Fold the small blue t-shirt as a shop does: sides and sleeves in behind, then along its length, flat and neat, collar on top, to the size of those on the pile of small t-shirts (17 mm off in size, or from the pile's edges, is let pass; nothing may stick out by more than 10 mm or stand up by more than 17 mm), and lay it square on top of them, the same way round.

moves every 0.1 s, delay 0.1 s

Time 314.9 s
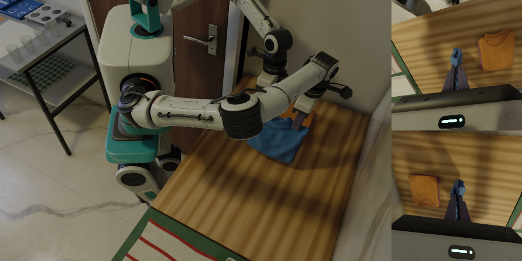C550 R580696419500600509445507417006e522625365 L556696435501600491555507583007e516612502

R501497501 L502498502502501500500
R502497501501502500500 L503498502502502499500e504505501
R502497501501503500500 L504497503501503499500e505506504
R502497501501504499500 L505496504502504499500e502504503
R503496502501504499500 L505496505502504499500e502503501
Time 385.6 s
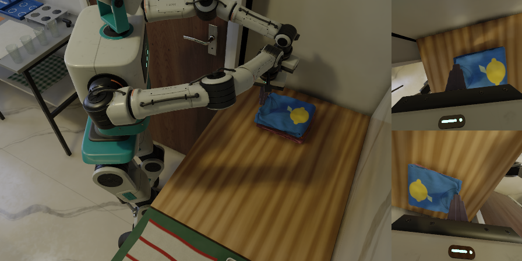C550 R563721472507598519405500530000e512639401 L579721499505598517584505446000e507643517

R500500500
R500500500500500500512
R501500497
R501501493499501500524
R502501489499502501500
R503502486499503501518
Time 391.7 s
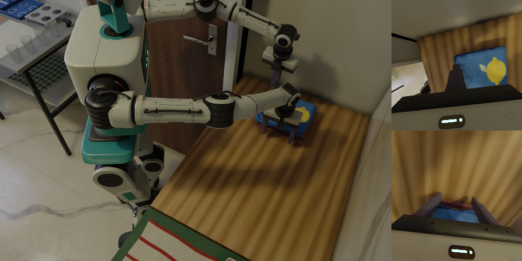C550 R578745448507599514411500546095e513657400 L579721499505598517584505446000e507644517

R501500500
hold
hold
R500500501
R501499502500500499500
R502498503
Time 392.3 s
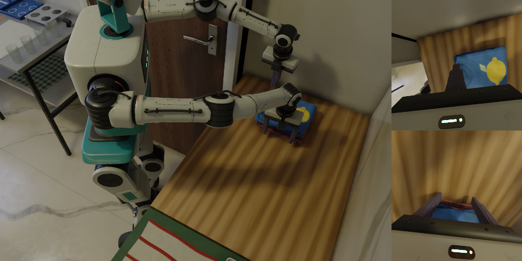C550 R579745448507599514411500546095e513657401 L579721499505598517584505446000e507644517

R503498504
R502499505
R502499505
R503499505
R503500505
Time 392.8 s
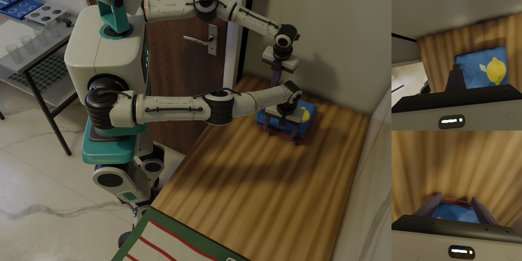C550 R580744450508599514411501546095e513658403 L579721499505598517584505446000e507644517

R503500505
R503500505
R502500505
R502500503
R502500502
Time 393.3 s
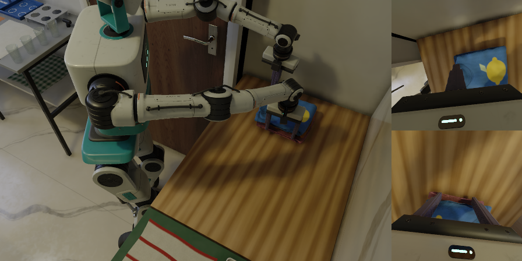C550 R582744453508599514411501546095e512660409 L579721499505598517584505446000e507644517

R501500502
hold
hold
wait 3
R501500500
hold
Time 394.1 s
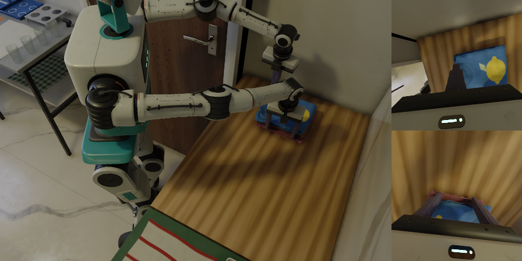C550 R582744453508599514411501546095e512660411 L579721499505598517584505446000e507644517

hold
hold
R500500500500500500495
R499499498500501500490
R498498497500501500490
R497497495500500500490
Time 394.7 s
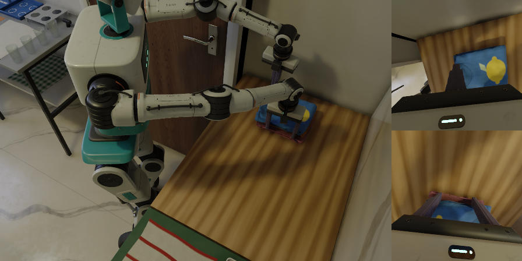C550 R582744453508599514412501547093e512660410 L579721499505598517584505446000e507644517

R496496495500499500497
R495494495500500501492
R494491497501500501493
R494489497501499500489
R493488498
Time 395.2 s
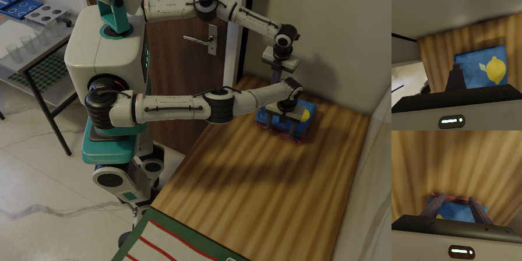C550 R579741451508599514411500546077e513656403 L579721499505598517584505446000e507644517

R492486500500499500492
R491485502
R490485503501498501496
R490485504501498501500
R489485507501497501496
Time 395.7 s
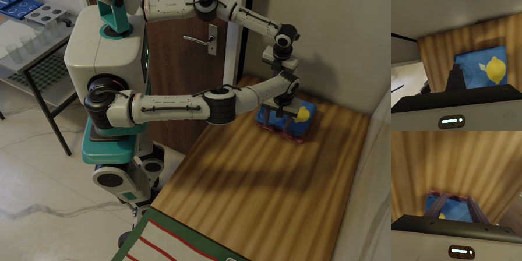C550 R575733451508599515410500544066e513648396 L579721499505598517584505446000e507644517

R488485509501497501500
R487486510501497501500e497486496
R486486511501497501500
R486487513501497501500
R486489514502496501500
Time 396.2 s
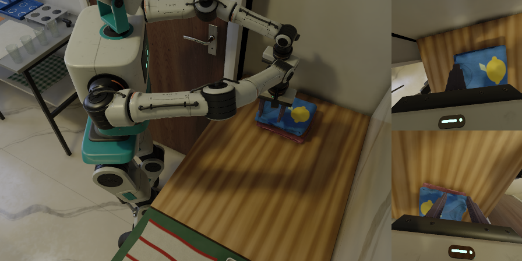C550 R568725457506598517408499539062e512641394 L579721499505598517584505446000e507644517

R485489515502496501500
R484491516502496502500
R484492517501496502500
R486494517501497502500
R486495516501497503500
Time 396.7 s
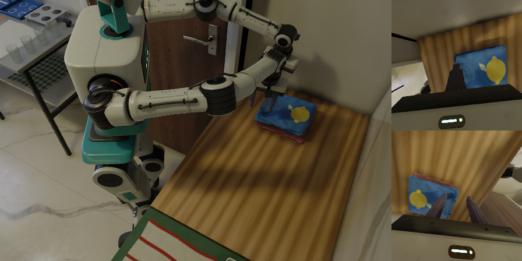C550 R559719466502598520405495532062e512638394 L579721499505598517584505446000e507644517

R488497513501497503500
R491499511501498502500
R493500508501499501500
R495500505501499501500
R498500503
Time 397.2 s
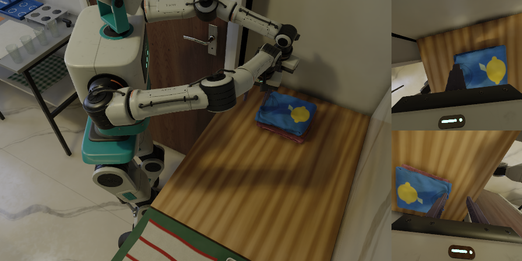C550 R554718472498598522404491528062e512638398 L579721499505598517584505446000e507644517

hold
hold
hold
R506500499499500498488
R512500498499500496478
R519501497498499494500
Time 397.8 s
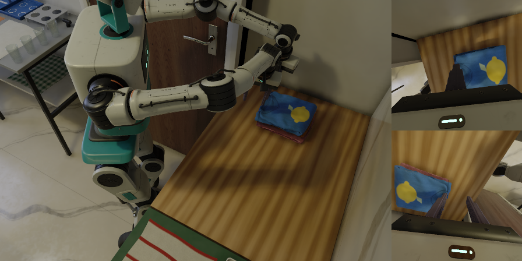C550 R555718472498598522404492528062e512638398 L579721499505598517584505446000e507644517

R524503496498499491474
R527505496498499490500
R529505495497499489490
R527506495497499489500
R525507496497499490490
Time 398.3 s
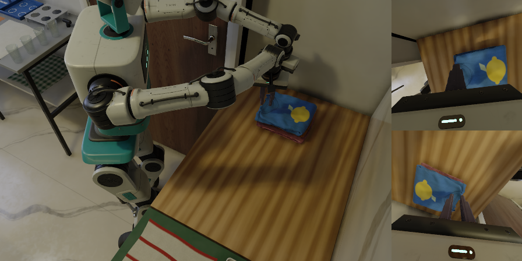C550 R568720470513597518404508526020e512639402 L579721499505598517584505446000e507644517

R522508497498499491500
R520510497498500492490
R517511497498500492500
R515511497499499493500
R513512498499499494500
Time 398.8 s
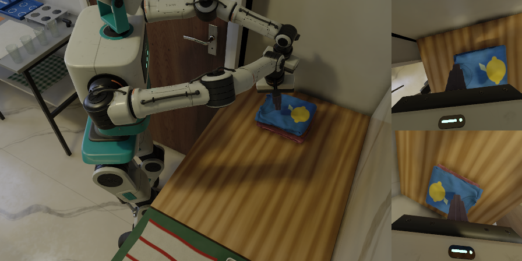C550 R580725468529595514406525524000e512641405 L579721499505598517584505446000e507644517

R511514498499500495500
R508515499499500496500
R507515500499500496500
R505515500
R503514501500499499500
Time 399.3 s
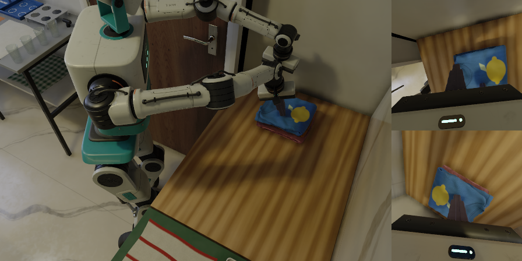C550 R585733467537592512409534522000e512646407 L579721499505598517584505446000e507644517

R502511500
R501508500500500499500
hold
hold
R500498500 L500500500
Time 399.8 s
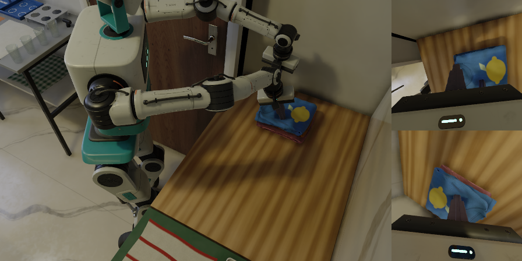C550 R586738467538592512409535522000e512649408 L579721499505598517584505446000e507644517

R501495499
R501491499
R502488499
R503486498500500499500
R505486497
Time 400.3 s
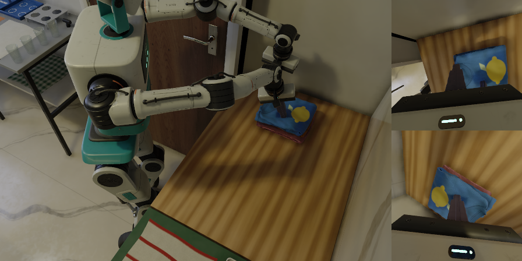C550 R586734467538592512409535522000e512647407 L579721499505598517584505446000e507643517

R506487496500500498500
R506490496500500498500
R507493495499500498500
R508494495499500497500
R508497495500499497500
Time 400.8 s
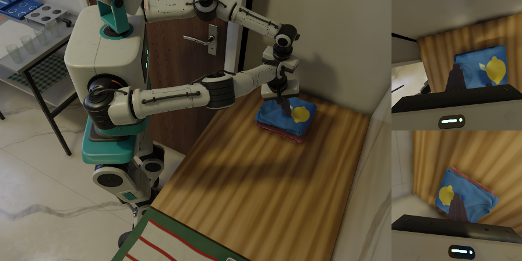C550 R590728465541590512410538522000e512644405 L579721499505598517584505446000e507643517

R509499494500499497500
R509502494
R508505495499500498500
R507507496499500497500
R507509496500500497500
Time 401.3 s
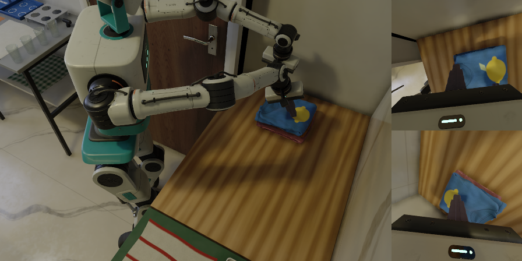C550 R594728462546588511412543520000e512645405 L579721499505598517584505446000e507643517

R507512496500500498500
R506513497
R504513499500500499500
R502513499
R501510500500500499500
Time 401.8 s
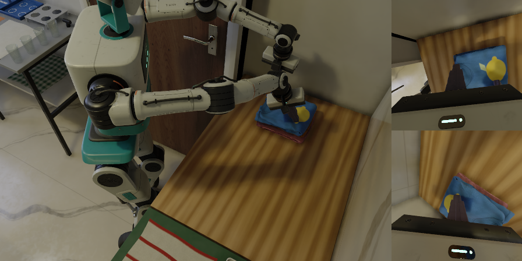C550 R598734460549587511413546520000e513649405 L579721499505598517584505446000e507643517

R500508501
hold
hold
R500499500
R500495500
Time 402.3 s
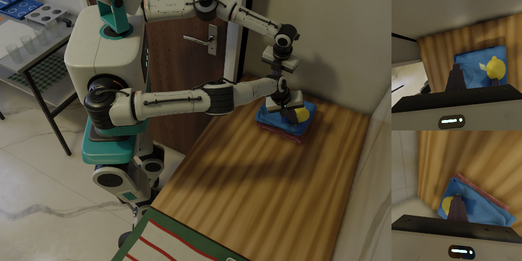C550 R598737460549586511414547520000e513651406 L579721499505598517584505446000e507643517

R500491500
R500488500
R498486500500500501500
R497484501
R496484501500500502500
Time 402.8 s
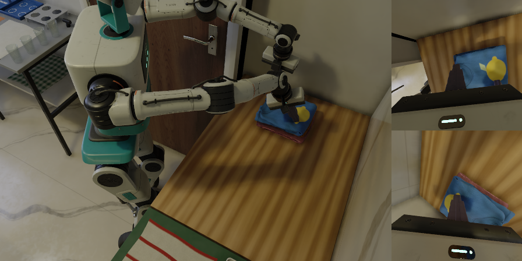C550 R597732460549587511414546520000e513648405 L579721499505598517584505446000e507643517

R494486501501500503510
R492487502501500503500
R491488503501501504520
R489489503501501504500
R487491503501500505510
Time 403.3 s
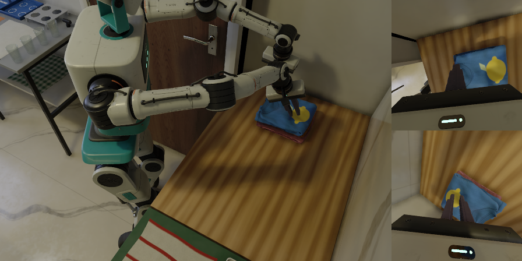C550 R594725461545589512412542521020e512643403 L579721499505598517584505446000e507643517

R485493503501500506500
R484493505501501506510e499492501
R481494505501501507500e498491499
R479495506501500508510
R477496506502501509500
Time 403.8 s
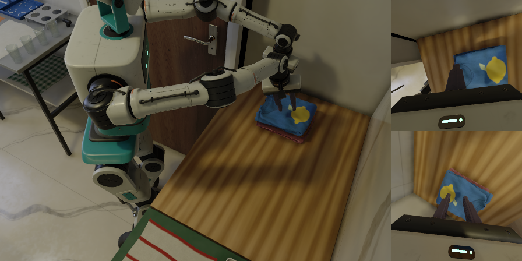C550 R585720463535593513408531523040e512638402 L579721499505598517584505446000e507643517

R474498507502501510510
R472498508503501511500
R469498508503501511510
R468499508503501512500
R468499508502501512510
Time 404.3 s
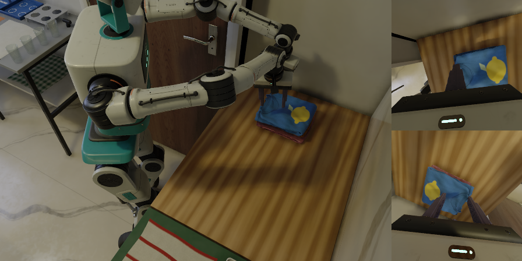C550 R570719468517597517404513526070e511637400 L579721499505598517584505446000e507643517

R471500508502501511500
R475500507502501510500
R480500506502501508500
R485500504502500506500
R492500502501500503500
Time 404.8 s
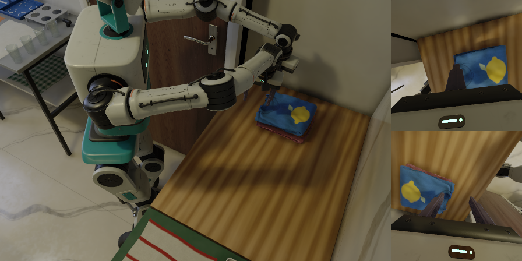C550 R556718472499598521404493528080e512638398 L579721499505598517584505446000e507643517

hold
hold
R499500499500500500506 L498499500500500500528
R498499499500500500511 L497498501501500501540
R497498498 L496496501501500502540
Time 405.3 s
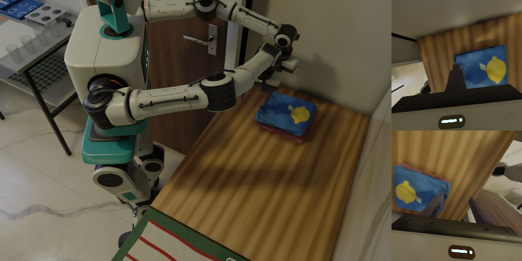C550 R553718472497597522404490528080e512638398 L578721499505598517584505446000e507643517

R496497497500500500513 L494496501501500502540
R496497497 L493495501501500502540
R495497497500500500504 L493495502501500503540
R495498497 L493495502502500503533
R495498497 L493495501502500503500
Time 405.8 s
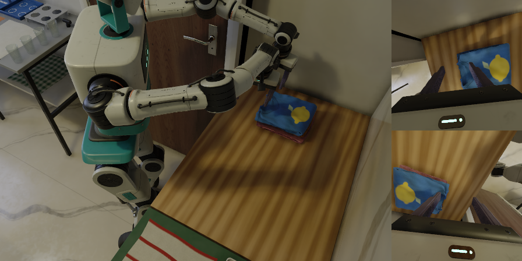C550 R551717471497597522404491528100e511636395 L575718500501598519584509446086e507642517

R496497497 L494495501
R496497497 L494495502501500502500
R496498497 L495496502501500502500
R497499498 L497498500501500502500
L498499500
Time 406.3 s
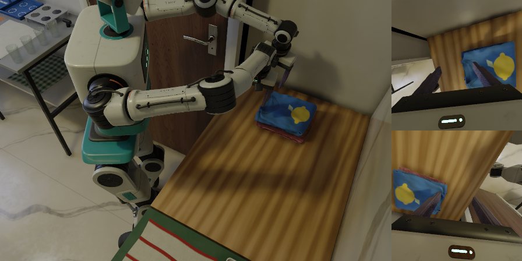C550 R549716469497597522404491528100e511634392 L572716500497598522583514446100e507640518

hold
hold
hold
hold
B492500500
B477500500
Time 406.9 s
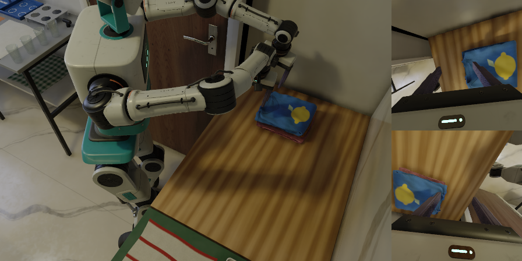C550 R548715469497597522404491528100e511634392 L572716500496597522583515446100e507640517

B462500500
B451500500
B446500500
B446500500
B453500500
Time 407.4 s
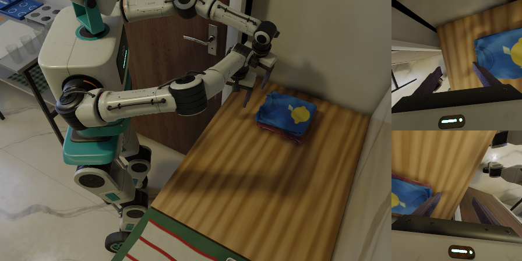C550 R531715468497597522404490528100e490634391 L554716500496597522583516446100e486640516

B464500500
B479500500
hold
hold
hold
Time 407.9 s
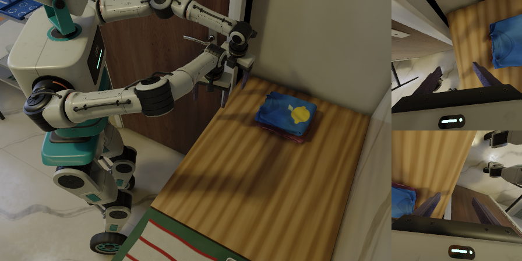C550 R510715467497597522404491528100e473634390 L533715499497597522583515446100e469640515

hold
hold
hold
hold
hold
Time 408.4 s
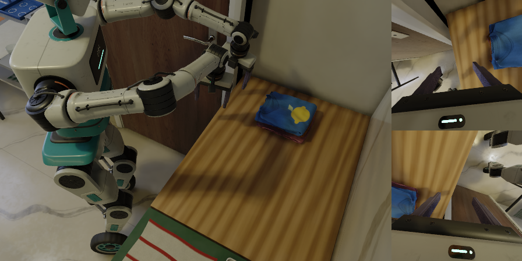C550 R511715467497597522404491528100e474634390 L534716499496597522583515446100e469640515

hold
hold
hold
hold
hold
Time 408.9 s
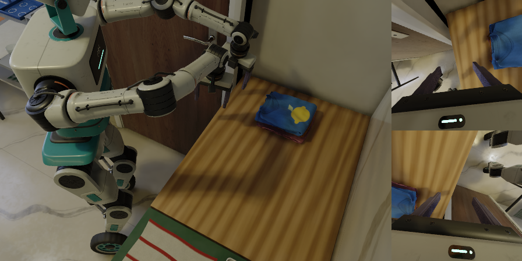C550 R511715467497597522404491528100e473634390 L534716499496597522583515446100e469640515

hold
hold
hold
hold
hold
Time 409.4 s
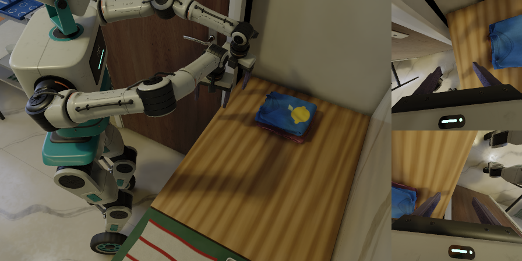C550 R511715467497597522404491528100e473634390 L534716499496597522583515446100e469640515

done
